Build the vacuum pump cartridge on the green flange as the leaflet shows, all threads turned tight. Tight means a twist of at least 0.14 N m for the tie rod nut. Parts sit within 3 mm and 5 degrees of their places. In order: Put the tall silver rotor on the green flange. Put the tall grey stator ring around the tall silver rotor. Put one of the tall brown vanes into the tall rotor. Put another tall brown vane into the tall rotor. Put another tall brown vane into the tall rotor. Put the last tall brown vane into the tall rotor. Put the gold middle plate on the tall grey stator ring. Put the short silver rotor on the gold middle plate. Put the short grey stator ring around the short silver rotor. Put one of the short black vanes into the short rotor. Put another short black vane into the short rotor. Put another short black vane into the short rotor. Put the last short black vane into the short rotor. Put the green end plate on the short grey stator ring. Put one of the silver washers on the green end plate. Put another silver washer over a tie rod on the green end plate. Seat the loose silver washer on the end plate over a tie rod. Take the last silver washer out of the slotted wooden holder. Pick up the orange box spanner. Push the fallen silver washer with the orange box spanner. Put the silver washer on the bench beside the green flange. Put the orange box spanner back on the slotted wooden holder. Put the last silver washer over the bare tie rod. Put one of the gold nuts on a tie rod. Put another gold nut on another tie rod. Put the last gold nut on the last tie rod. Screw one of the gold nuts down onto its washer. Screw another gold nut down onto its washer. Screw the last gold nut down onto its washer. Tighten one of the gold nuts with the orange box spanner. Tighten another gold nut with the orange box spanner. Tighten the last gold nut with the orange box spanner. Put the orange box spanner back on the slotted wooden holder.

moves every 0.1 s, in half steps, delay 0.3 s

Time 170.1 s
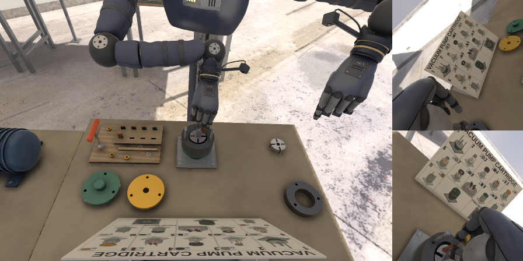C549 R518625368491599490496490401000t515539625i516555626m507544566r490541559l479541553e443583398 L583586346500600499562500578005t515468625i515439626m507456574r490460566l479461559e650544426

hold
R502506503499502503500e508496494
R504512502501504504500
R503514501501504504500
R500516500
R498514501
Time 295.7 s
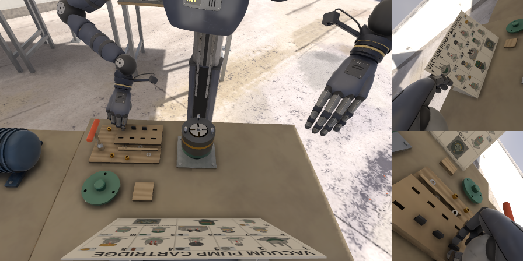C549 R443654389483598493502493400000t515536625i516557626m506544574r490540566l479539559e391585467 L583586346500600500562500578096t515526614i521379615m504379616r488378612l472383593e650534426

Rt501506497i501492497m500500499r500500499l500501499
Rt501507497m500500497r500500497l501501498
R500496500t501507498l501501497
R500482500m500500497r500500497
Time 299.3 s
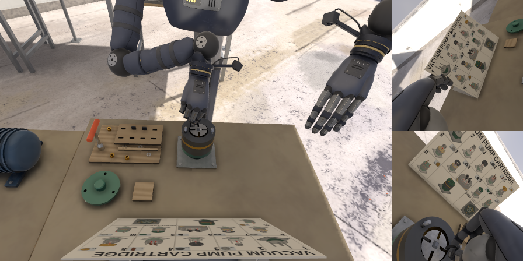C549 R509622367481598501499501400000t515538625i516554626m507544568r490541561l479541554e446603415 L583586346500600500562500578096t515526614i521379615m504379616r488378612l472383593e650534426

R498508501
R500506500
R500506500
R500504500
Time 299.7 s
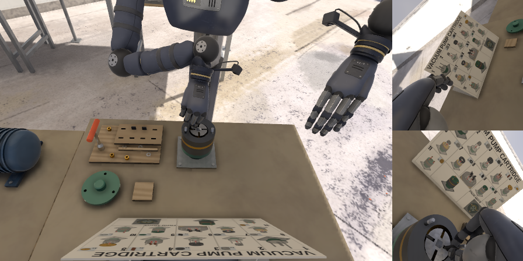C549 R508624367481598501499501400000t515538625i516554626m507544568r490541561l479541554e446604416 L583586346500600500562500578096t515526614i521379615m504379616r488378612l472383593e650534426

hold
hold
R500510500
R500516500
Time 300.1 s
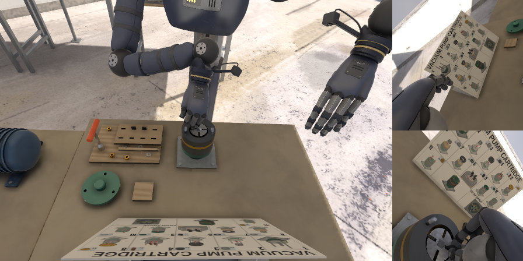C549 R509625367481598501499501400000t515538625i516554626m507544568r490541561l479541554e446604417 L583586346500600500562500578096t515526614i521379615m504379616r488378612l472383593e650534426

R500512500
hold
hold
Ri501496499
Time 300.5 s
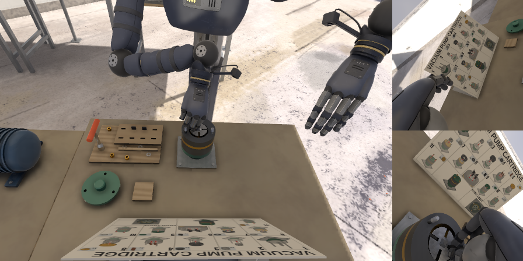C549 R509627367481598501499501400000t515538625i516554626m507544568r490541561l479541554e446605417 L583586346500600500562500578096t515526614i521379615m504379616r488378612l472383593e650534426

Rt500502500i500498500
Rt500499500i500501500
Rt500498500i500502500
Rt500497499i499503499
Rt500496500i499506500
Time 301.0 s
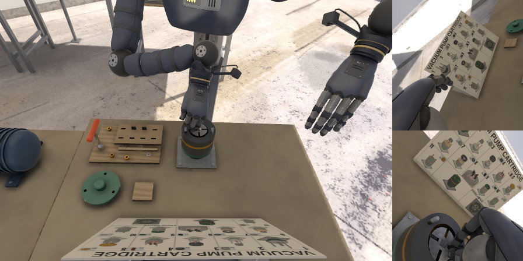C549 R509627367481598501499501400000t514537625i516554626m507544568r490541561l479541554e446605417 L583586346500600500562500578096t515526614i521379615m504379616r488378612l472383593e650534426

Rt501495500i499510499m500500502r500500502l500500502
Rt501495500i499513498m500500504
Rt501499500i499513497m500500505r500500502
R500502500t500501500i499511499m500500502r500500502l500500502
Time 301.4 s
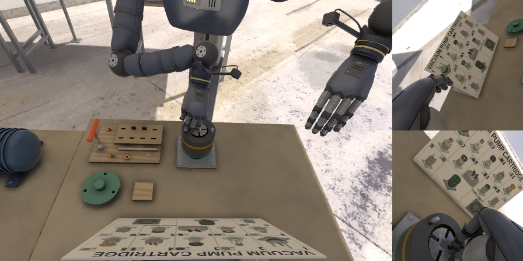C549 R509627367481598501499501400002t514533625i516555626m506544568r490541561l479541555e446605417 L583586346500600500562500578096t515526614i521379615m504379616r488378612l472383593e650534426

Ri499500501m500500502r500500502
Rt500502500i500495502r500500502
Rt501502500l500499501
Ri500499500r500499502l501498502
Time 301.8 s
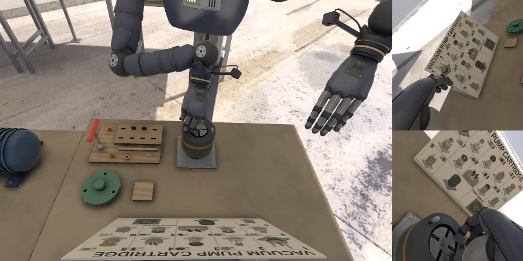C549 R509627367481598501499501400010t514531625i515568624m507544573r490541564l478541557e446605417 L583586346500600500562500578096t515526614i521379615m504379616r488378612l472383593e650534426

Rt501506498i501496498r500499500l501499501
Rm500500497r500500498l501500498
Rt501506499i501494499r500500497
R499486503i501495499m500500497r500500497l500500497
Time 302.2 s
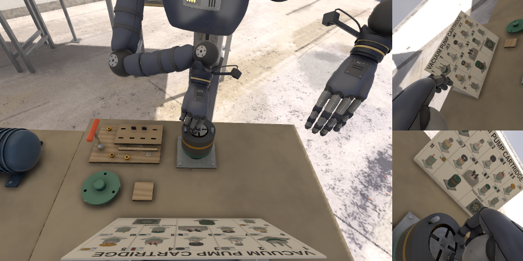C549 R509627367481598501499501400006t515533624i515565626m507544574r490540566l479539559e446605417 L583586346500600500562500578096t515526614i521379615m504379616r488378612l472383593e650534426

R498466504497498499500t500502500m500500497r500500497l500500498
R482452510t500494501i500500501m499500503r500500502l500500502e485488488
R462452519497500499500i499501501m500499504r500500502l500500504e468488495
R440478529497500499500e443498519
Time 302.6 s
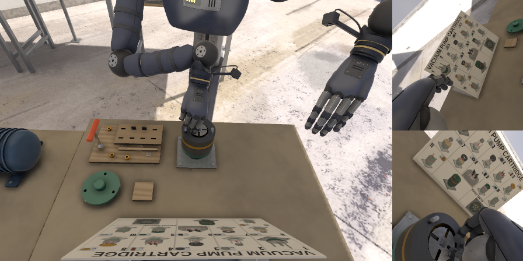C549 R508624367481598500500500400000t516539623i516560624m507544570r490540562l479539556e446604417 L583586346500600500562500578096t515526614i521379615m504379616r488378612l472383593e650534426

R419512538497498499500m500500502r500500502
R409536545497498499500
R409544545
R411548543497500499500e400488585
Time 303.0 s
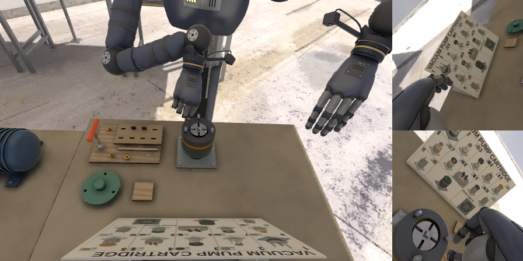C549 R499619372482598498500498400004t515533624i515561625m507543574r490540564l479539559e433603421 L583586346500600500562500578096t515526614i521379615m504379616r488378612l472383593e650534426

R413550542e401476589
R419556541497498499500e414470590
R428564537e429468584
R446570527497498499500e453474566
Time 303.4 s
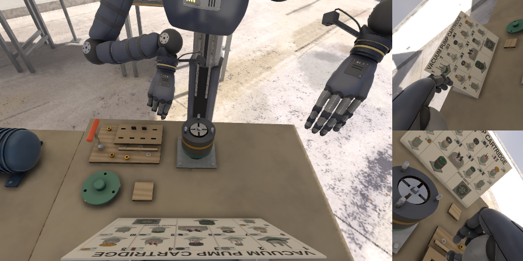C549 R479628381482598496501496400005t515533624i515561625m506543574r490540566l479539560e411601440 L583586346500600500562500578096t515526614i521379615m504379616r488378612l472383593e650534426

R465570516e475486546
R484562508e493498529
R494550502498500501500e501504516
R498540501
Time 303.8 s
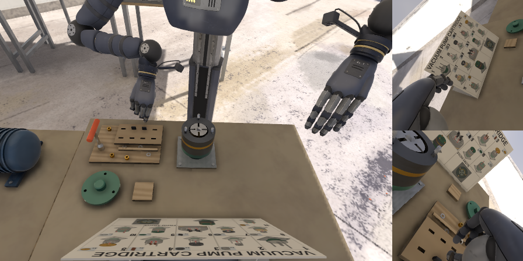C549 R465643388483598494502494400005t515533624i515561625m506543574r490540566l479539560e400596455 L583586346500600500562500578096t515526614i521379615m504379616r488378612l472383593e650534426

R501530502
R501516502
R500506500
Rt500499500
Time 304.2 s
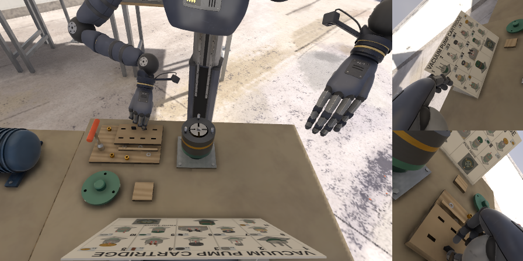C549 R463653389482598493502493400005t515533624i515561625m506543574r490540566l479539560e401597457 L583586346500600500562500578096t515526614i521379615m504379616r488378612l472383593e650534426

hold
hold
R497502499t500503500i500495500
hold
Ri501495500
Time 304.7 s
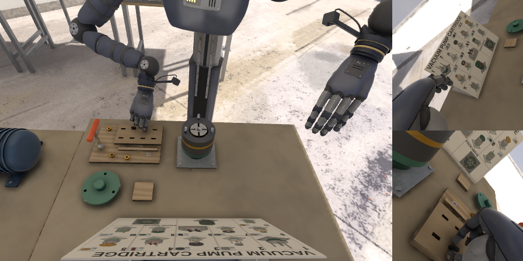C549 R464654389482598493502493400005t515533624i515561625m506543574r490540566l479539560e401597457 L583586346500600500562500578096t515526614i521379615m504379616r488378612l472383593e650534426

Rt501504500i501495500
Ri501495500
Rt501504500i501495499
Rt501505500i500499500
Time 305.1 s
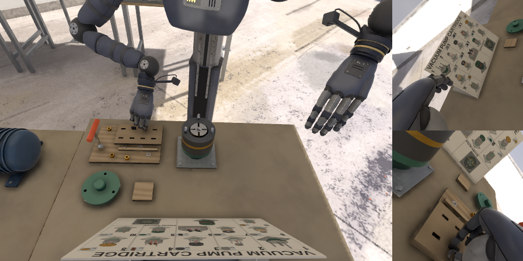C549 R463654389482598493502493400000t514535624i516555626m506543574r490540566l479539560e401597457 L583586346500600500562500578096t515526614i521379615m504379616r488378612l472383593e650534426

Rt501502499i500497499
Rt501506498i501493498m500500497r500500498l500500498
Ri501492497r500500497
R499496498m500500497l501500497
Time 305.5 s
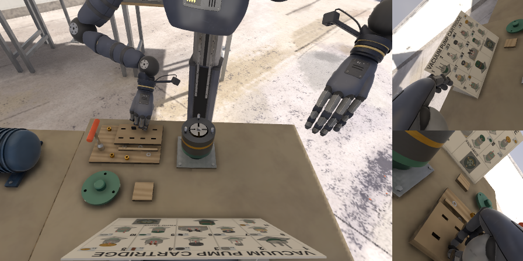C549 R463654389482598493502493400000t515536624i516554626m506543574r490540566l479539560e401597457 L583586346500600500562500578096t515526614i521379615m504379616r488378612l472383593e650534426

R499484498500498500500i501493498m500500497r500500497
R499470498499494498500i501494499m500500497r500500497l501500498
R500460500501486497500t501505499i501495499m500500497l500500498
R504454499501476497500r499501499l500501498
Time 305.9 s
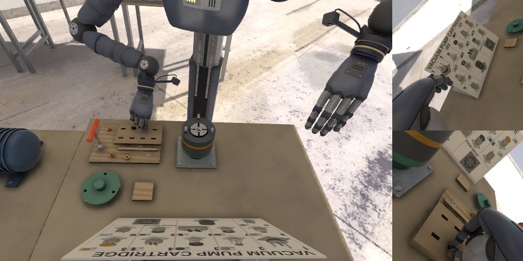C549 R463652389483598493504493400000t514537624i516553626m506544570r490540562l479539557e401597457 L583586346500600500562500578096t515526614i521379615m504379616r488378612l472383593e650534426

R511450498499466496500
R520446494501460494500
R531444489503456493500e471456471
R542446484502452492500e479458459
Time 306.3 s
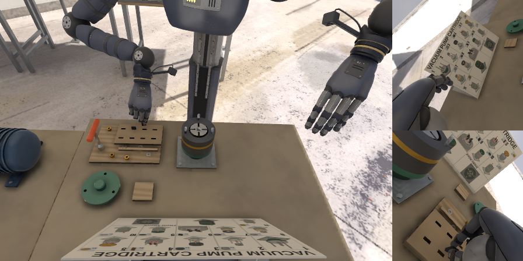C549 R465643389486599490520493402000t514536625i517552626m506544568r490541560l479540555e395590457 L583586346500600500562500578096t515526614i521379615m504379616r488378612l472383593e650534426

R556452479503450493500
R565458475503450493500
R571464473504450492500
R574464474505450494500
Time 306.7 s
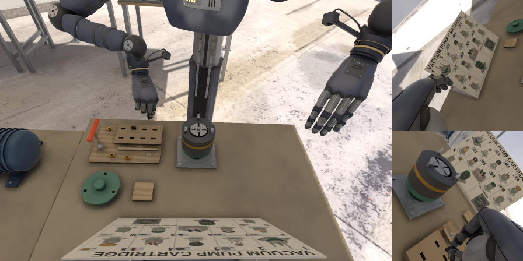C549 R476630384496599488557492418000t514536625i517552626m506544568r490541560l479541555e391582448 L583586346500600500562500578096t515526614i521379615m504379616r488378612l472383593e650534426

R574464474505450494500
R575466471505450494500
R575466471507450496500
R573466472507450496500
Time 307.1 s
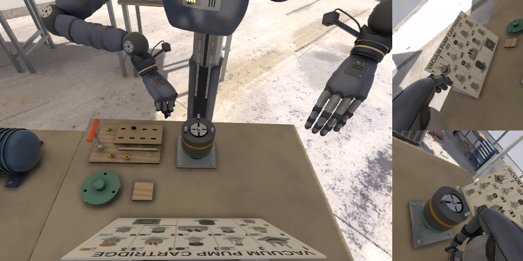C549 R491623379504600491580492441000t514536625i517552626m506544568r490541560l479541555e396578430 L583586346500600500562500578096t515526614i521379615m504379616r488378612l472383593e650534426

R568468476508454497500
R557476481506460498500
R540494487505466497500t502507498
R522510493503474498500i501495498r500501499
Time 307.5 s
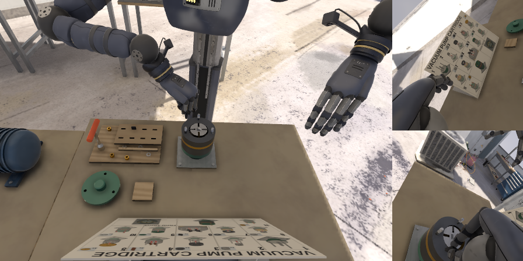C549 R508616373508600499597492478000t514536625i517552626m506544568r490541560l479541555e407572411 L583586346500600500562500578096t515526614i521379615m504379616r488378612l472383593e650534426

R508520497502484499500t501506498m500501499
R501522502t501505498i500495498
R498514501500498500500t501504499
Rm500500501r500500501
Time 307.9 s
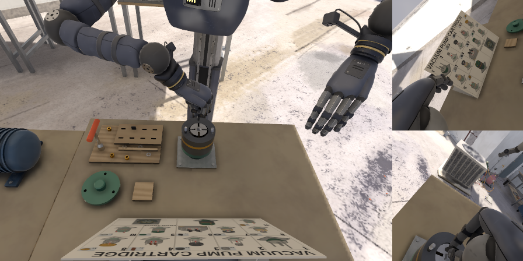C549 R513617371509600503599491494000t515537624i517553626m506544567r490542560l479541554e414573405 L583586346500600500562500578096t515526614i521379615m504379616r488378612l472383593e650534426

hold
hold
hold
R502508503501498504500
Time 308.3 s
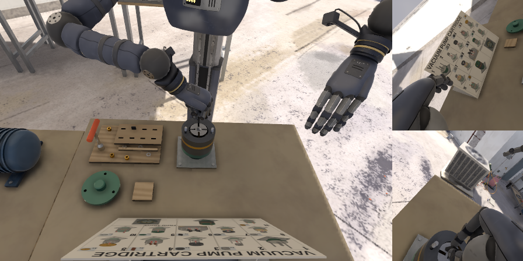C549 R513619372509600503599491494000t514537624i516553626m506544568r490542560l479541554e414574406 L583586346500600500562500578096t515526614i521379615m504379616r488378612l472383593e650534426

R506514505501498512500
R505516504e511492488
R503514501
R500512500
R498510501
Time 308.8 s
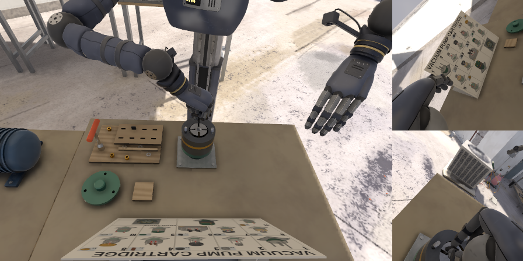C549 R513621372504600503600496495000t514537624i516553626m506544568r490542560l479541554e416573404 L583586346500600500562500578096t515526614i521379615m504379616r488378612l472383593e650534426

R498508501
R500506500
R501504497
R501502497498500501500
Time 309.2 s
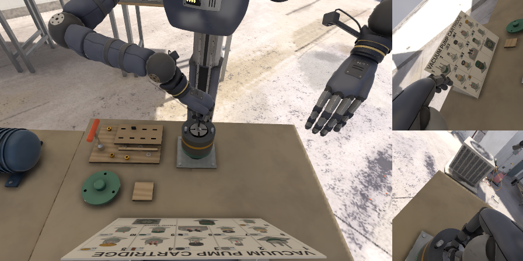C549 R513624372504600503600496495000t514537624i516553626m506544568r490542560l479541554e416574404 L583586346500600500562500578096t515526614i521379615m504379616r488378612l472383593e650534426

R499504503488500501500
R500506507480500499500
R499504506484500498500
R499500503
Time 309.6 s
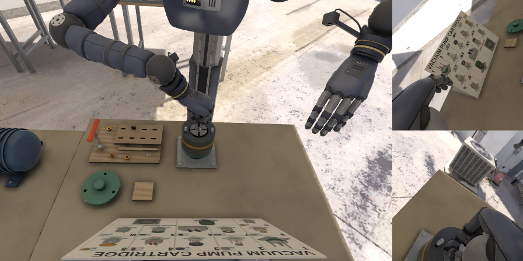C549 R514625372503600500600497495000t515537624i516553626m506544568r490542560l479541554e416574404 L583586346500600500562500578096t515526614i521379615m504379616r488378612l472383593e650534426

hold
hold
R499506503494500502500
R499510506487500502500
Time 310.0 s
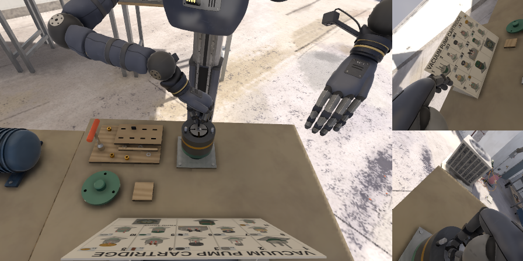C549 R513625373504600493600496496000t515537624i516553626m506544568r490542560l479541554e415575406 L583586346500600500562500578096t515526614i521379615m504379616r488378612l472383593e650534426

R498510508486500500500
R499506506489500498500
R499504503494500499500
hold
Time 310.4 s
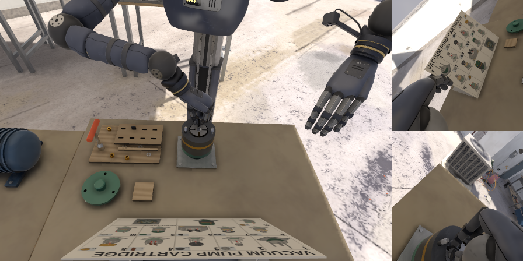C549 R513627373503599487600496496000t515537624i516553626m506544568r490542560l479541554e414576407 L583586346500600500562500578096t515526614i521379615m504379616r488378612l472383593e650534426

hold
hold
Rt502505498
Rt502506498
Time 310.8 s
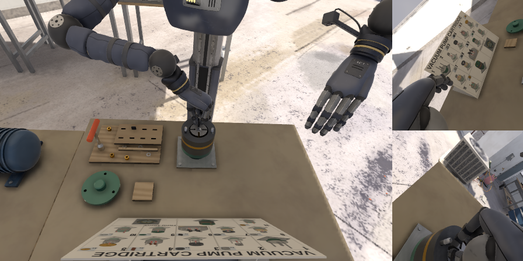C549 R513627373504598483600495496000t514537624i516553626m506544568r490542560l479541554e413576408 L583586346500600500562500578096t515526614i521379615m504379616r488378612l472383593e650534426

Ri501494498m500500499r500500499
hold
Rl500500499
Rm500500499
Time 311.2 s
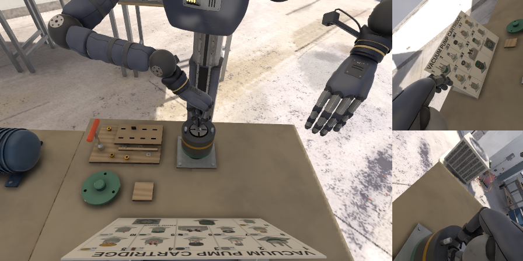C549 R513627373504598483600495496000t514537624i516553626m506544567r490541560l478541554e413576408 L583586346500600500562500578096t515526614i521379615m504379616r488378612l472383593e650534426

hold
Rt502504499i501495499
Rt500502500i500498500
Rt500499500i500501500m500500501
Rt500498500i500502500
Rt500496500i499504500
Rt500495500i499506500
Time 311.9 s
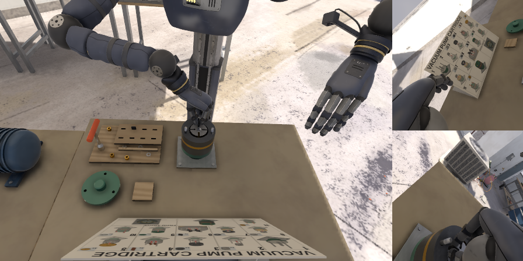C549 R513627373504598483600495496000t514537624i516553626m506544566r490541559l478540554e413576408 L583586346500600500562500578096t515526614i521379615m504379616r488378612l472383593e650534426

Rt501494500i498514500m500499503r500500502l500499502
Rt502494501i498515500m500499505r500500503l501498503
Ri499509498m500500505r500500503l501498503
Rm500500502l501499502
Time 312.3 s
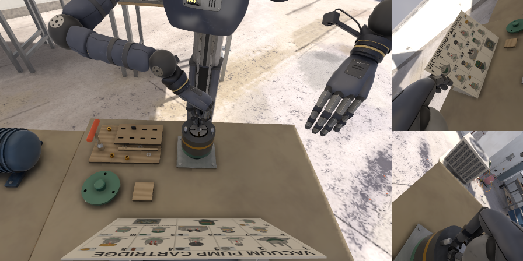C549 R513627373504598483600495496002t513533624i516556627m506544568r490541560l478540554e413576408 L583586346500600500562500578096t515526614i521379615m504379616r488378612l472383593e650534426

R501500502t502498501m500500502r500499504l500500503
R499484503t502504499i501495499m500500501r500499502l500501502
R497466502500502500500t502506499i501494499m500500498r500500499l500501499
R485462503497510499500m500500497r500500497
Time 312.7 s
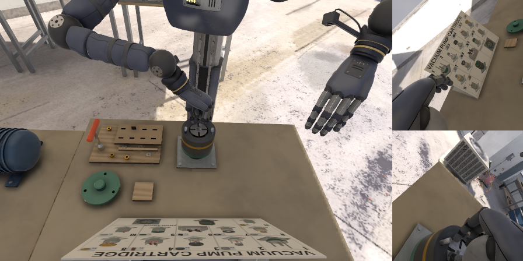C549 R513627373504598483600496496008t514531624i515564625m506544573r490541563l479538557e413576408 L583586346500600500562500578096t515526614i521379615m504379616r488378612l472383593e650534426

R474474508494520499500i500497500m500500497r500500497l501500497
R459494514493532500500t499497501i499504501m500500503r500500503l500500502
R445510518491540501500t500501500i499500500m500500502r500500502l500500502
R437518518489546502500t499496501i499502501m500500503r500500503l500500503
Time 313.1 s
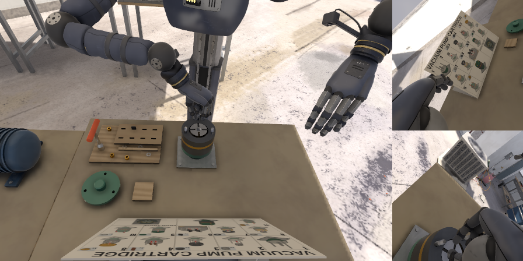C549 R510620374503598481599495488000t516536623i516559624m507544571r490541562l479539556e410574410 L583586346500600500562500578096t515526614i521379615m504379616r488378612l472383593e650534426

R437520518489548505500t500502500i500498500m500500501r500500501l500500501
R437520518489548505500t500497501i500501501r500500501
R439520517489548505500
R439520517490548507500
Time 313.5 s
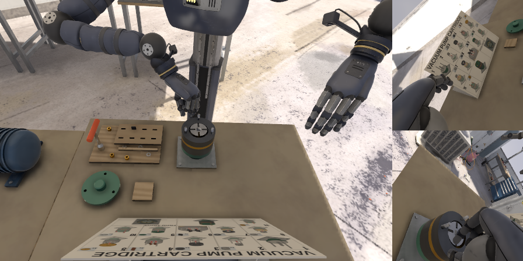C549 R497623378493596474590495457003t515534624i516561625m507543574r490540565l479539559e402581423 L583586346500600500562500578096t515526614i521379615m504379616r488378612l472383593e650534426

R439520517491548508500e495524547
R438520515492548510500e498522540
R438522515492548510500e503524537
R438522515492548510500
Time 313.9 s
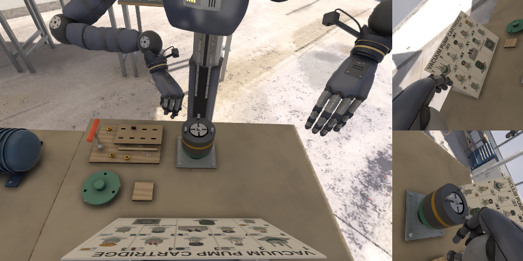C549 R485627381481594472572494431005t515533625i516561626m507543574r490540566l478539559e399587436 L583586346500600500562500578096t515526614i521379615m504379616r488378612l472383593e650534426

R438520515495548511500
R438520515495548511500
R440522514496548512500
R446528510498546511500
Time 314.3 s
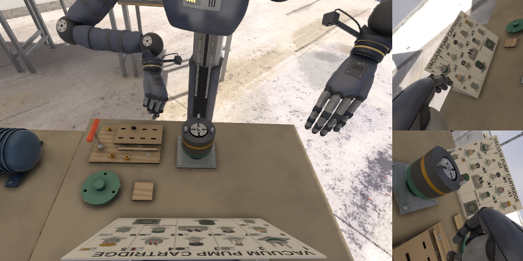C549 R470632385466591477543493410005t515533625i516561626m507543574r490540566l478539559e399592444 L583586346500600500562500578096t515526614i521379615m504379616r488378612l472383593e650534426

R455538509500540510500e518520505
R470554506500524507500
R485566503
R494560502
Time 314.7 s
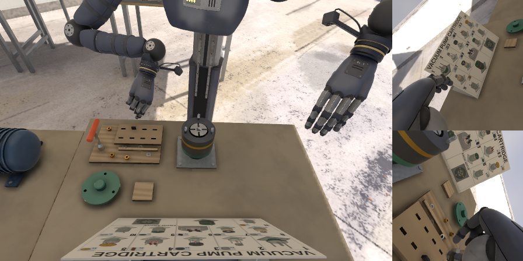C549 R456638388452587491506493400005t515533625i516561626m507543574r490540566l478539559e402597448 L583586346500600500562500578096t515526614i521379615m504379616r488378612l472383593e650534426

R498548501
R500536500
R501528502
R500516500
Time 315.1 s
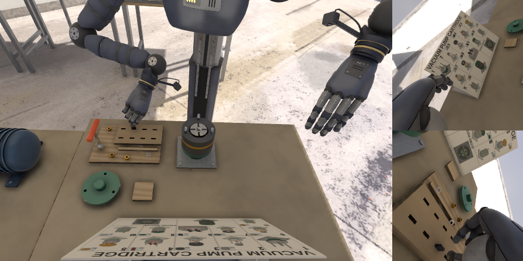C549 R454650389450586493502493400005t515533625i516561626m507543574r490540566l478539559e404599451 L583586346500600500562500578096t515526614i521379615m504379616r488378612l472383593e650534426

R500504500
hold
hold
hold
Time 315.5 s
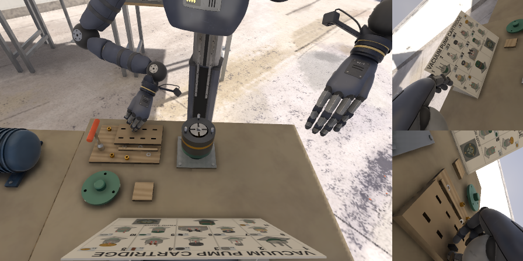C549 R454654389450587493502493400005t514532624i516561626m507543574r490540566l478539559e405600452 L583586346500600500562500578096t515526614i521379615m504379616r488378612l472383593e650534426

Rt502499500
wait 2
Rt502504500i500495500
Rt501504500
Rt501505500i500494500
Rt501505500i501494500
Rt502505500i501494500
Rt502505500
